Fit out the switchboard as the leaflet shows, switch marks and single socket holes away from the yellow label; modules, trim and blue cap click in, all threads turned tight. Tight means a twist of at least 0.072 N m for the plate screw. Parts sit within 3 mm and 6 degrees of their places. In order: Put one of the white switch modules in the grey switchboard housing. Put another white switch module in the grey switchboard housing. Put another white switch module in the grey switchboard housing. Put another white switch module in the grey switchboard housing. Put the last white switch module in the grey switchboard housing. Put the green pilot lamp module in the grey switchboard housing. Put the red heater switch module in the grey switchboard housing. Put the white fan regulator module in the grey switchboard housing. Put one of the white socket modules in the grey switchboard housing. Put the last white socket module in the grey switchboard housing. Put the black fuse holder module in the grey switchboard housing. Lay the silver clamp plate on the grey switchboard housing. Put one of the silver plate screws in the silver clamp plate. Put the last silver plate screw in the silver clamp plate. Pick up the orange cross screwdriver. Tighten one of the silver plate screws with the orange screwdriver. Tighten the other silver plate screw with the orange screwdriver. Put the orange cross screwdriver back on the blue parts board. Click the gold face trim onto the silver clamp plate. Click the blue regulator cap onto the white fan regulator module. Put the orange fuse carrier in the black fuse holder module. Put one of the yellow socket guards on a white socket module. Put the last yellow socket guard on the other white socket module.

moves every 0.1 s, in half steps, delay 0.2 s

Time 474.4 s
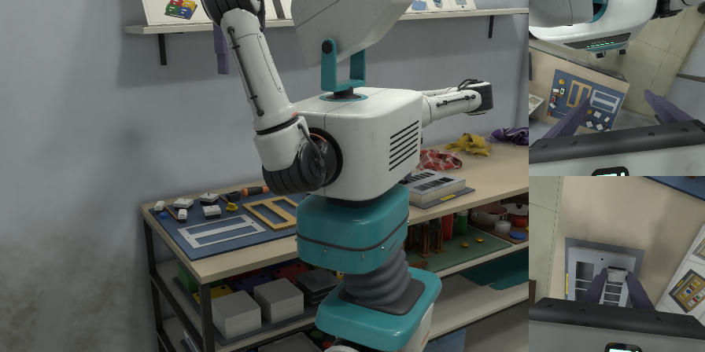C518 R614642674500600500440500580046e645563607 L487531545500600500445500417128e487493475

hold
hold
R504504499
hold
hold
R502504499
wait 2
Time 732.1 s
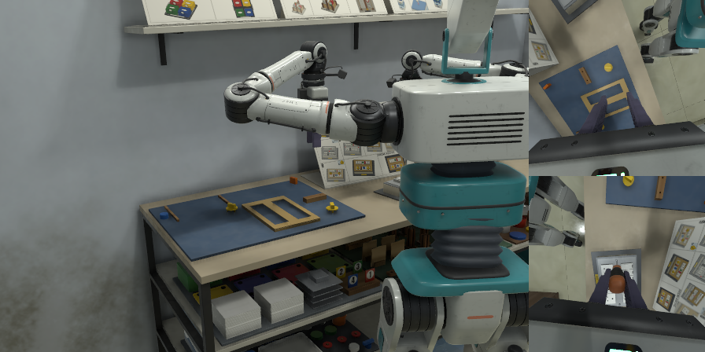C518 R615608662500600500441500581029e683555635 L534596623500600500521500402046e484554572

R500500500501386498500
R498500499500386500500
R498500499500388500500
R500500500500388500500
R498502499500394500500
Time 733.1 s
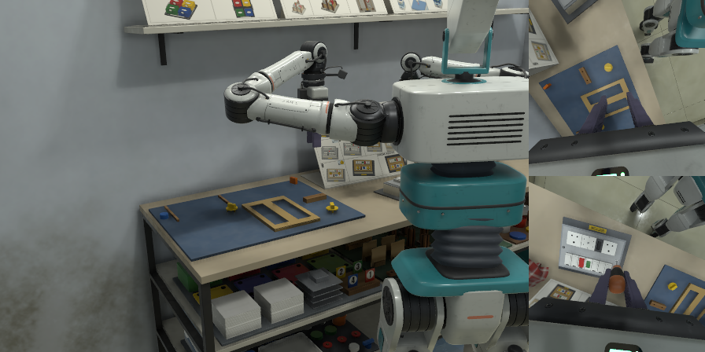C518 R614610662500600500422500438029e683558635 L534596623500600500521500402046e484554572

R500504500500614500500
R500502500500614500500
R502502501500614500500
R502502501499614502500
R502502501499614502500
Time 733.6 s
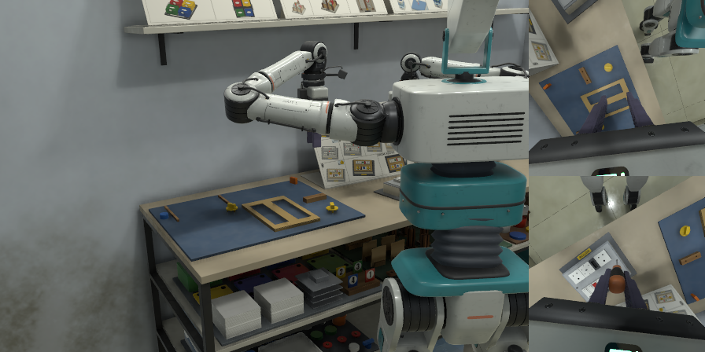C518 R615610662500600500406500535029e683557635 L534596623500600500521500402046e484554572

R500502500500614500500
R498502499500612500500
R498502499500612500500
R500502500500612500500
R500502500502614501500
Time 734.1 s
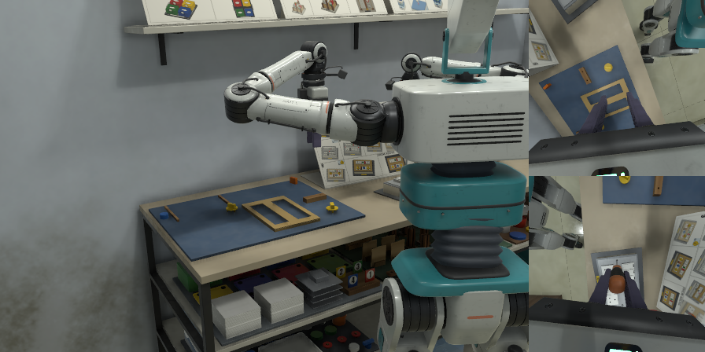C518 R615610662500600500485500599029e683556635 L534596623500600500521500402046e484554572

R501502498502614501500
R498502499500612500500
R498502499500612500500
R498502499500614500500
R500502500500614500500
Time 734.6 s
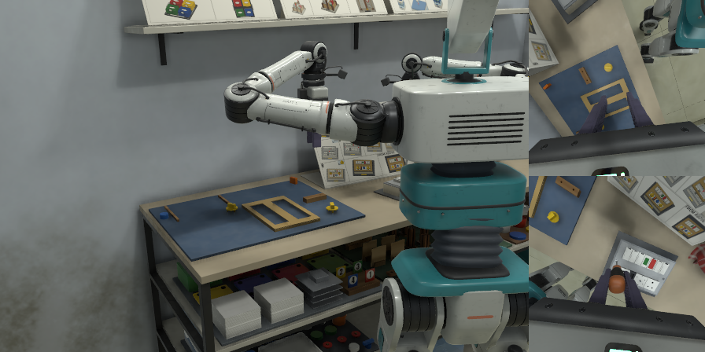C518 R615610662500600500579500561029e684555635 L534596623500600500521500402046e484554572

R499502502500612500500
R499502502500612500500
R500502500500614500500
R500502500500614500500
R499502502500612500500
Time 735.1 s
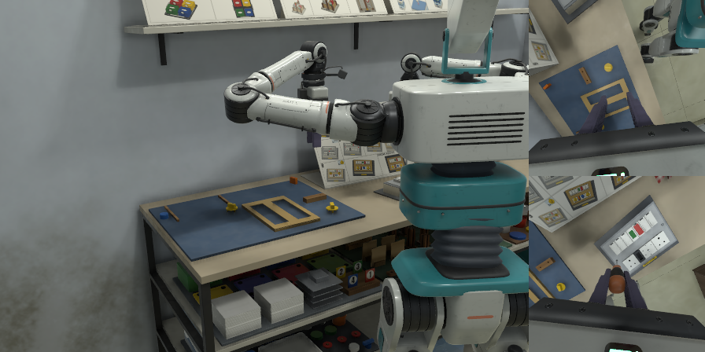C518 R614610662500600500591500459029e684553635 L534596623500600500521500402046e484554572

R499502502500604500500e499486498
R498502499500566500500
R500502500500524500500
hold
hold
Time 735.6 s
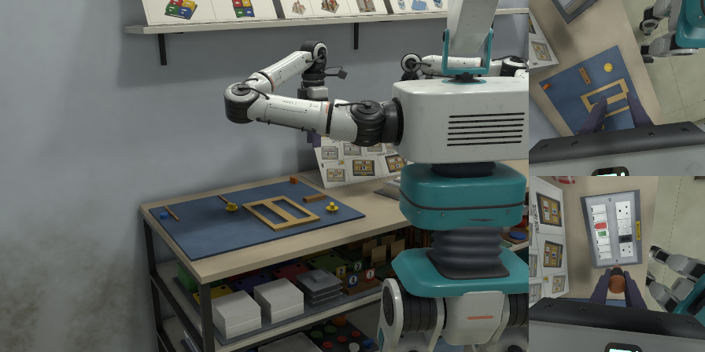C518 R614610662500600500532500405029e684551634 L534596622500600500521500402046e484555572

R500496500
R500490500500492500500
R500488500500452500500
R498492499502410501500
R498498499502390501500
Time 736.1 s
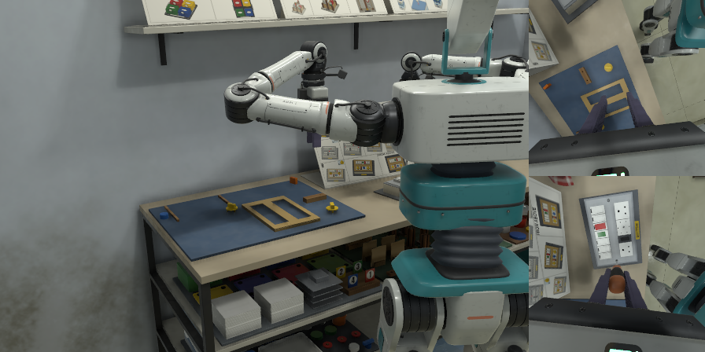C518 R614609662500600500546500411029e684550634 L534596623500600500521500402046e484555572

R502500499500386500500
R502500499500388500500
R500498500500388500500
R500498500500388500500
R500500500502388501500
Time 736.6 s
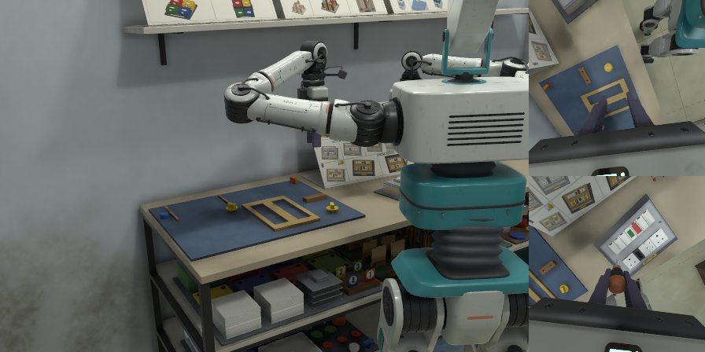C518 R615608662500600500599500485029e684552634 L534596623500600500521500402046e484554572

R502500501502386501500
R502500501500386500500
R501500502500388500500
R499500502500388500500
R499498502500386500500
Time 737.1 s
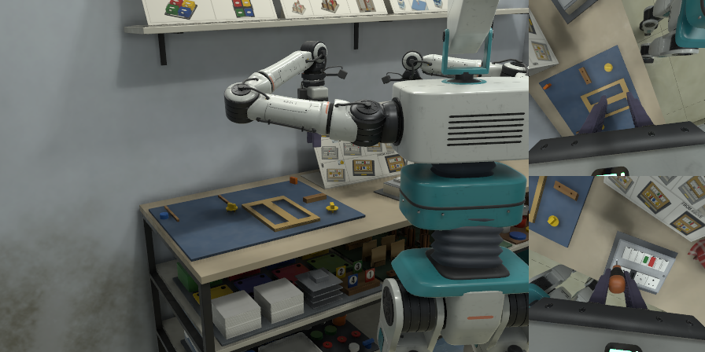C518 R615608662500600500552500585029e684554635 L534596623500600500521500402046e484554572

R500498500500386500500
R500500500500386500500
R500500500501388498500
R498500499500388500500
R498500499500386500500
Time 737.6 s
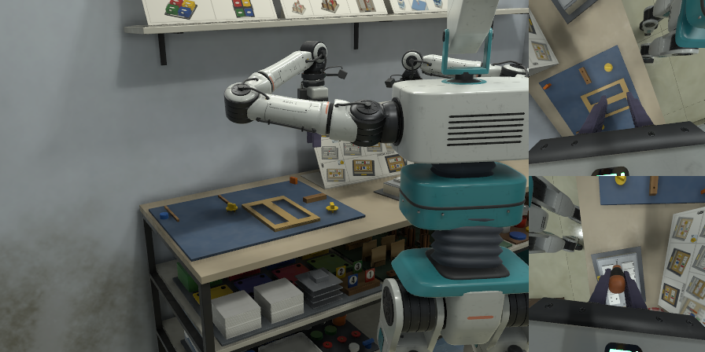C518 R615608662500600500450500587029e683556635 L534596623500600500521500402046e484554572

R499500502500386500500
R499500502500388500500
R500500500500388500500
R498500499502386501500
R498500499502386501500
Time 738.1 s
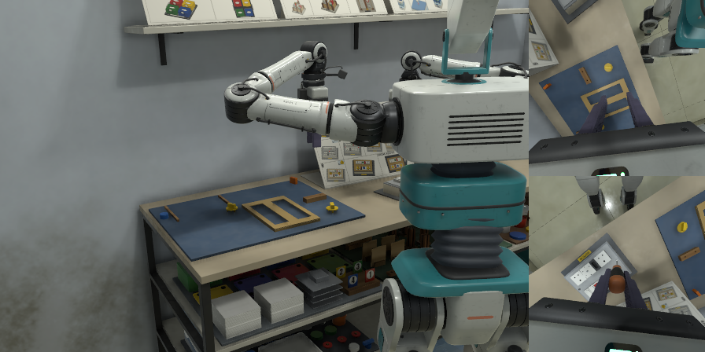C518 R615608662500600500400500498029e683557635 L534596623500600500521500402046e484554572

R500502500501396498500
R501508498501434498500
R501512498500484500500
R502508501500544500500
R501504502500590500500
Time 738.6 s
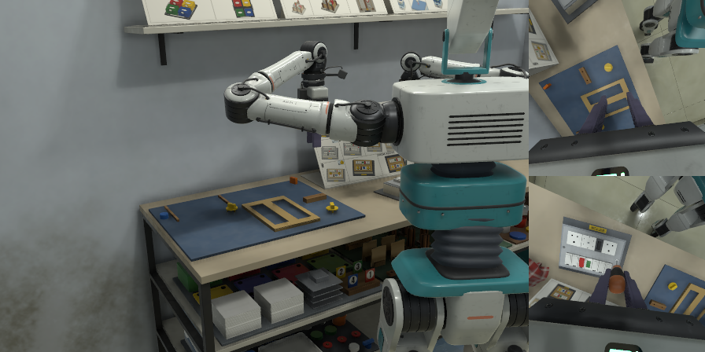C518 R614610662500600500425500434029e683558635 L534596623500600500521500402046e484554572

R499504502500610500500
R500504500500614500500
R500502500500614500500
R502502501499614502500
R502502501499614502500
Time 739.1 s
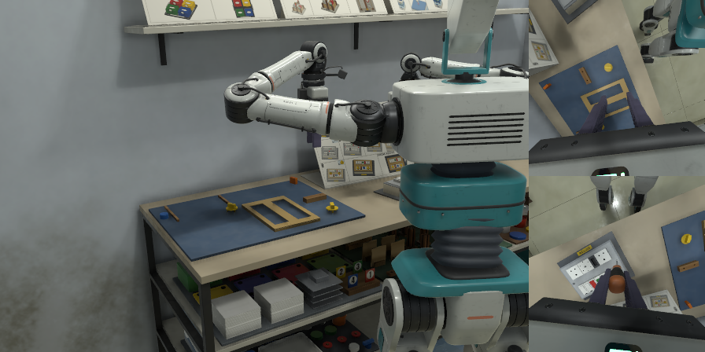C518 R614610662500600500403500524029e683557635 L534596623500600500521500402046e484554572

R500502500500614500500
R498502499500614500500
R500502500500612500500
R500502500500612500500
R501502498502614501500
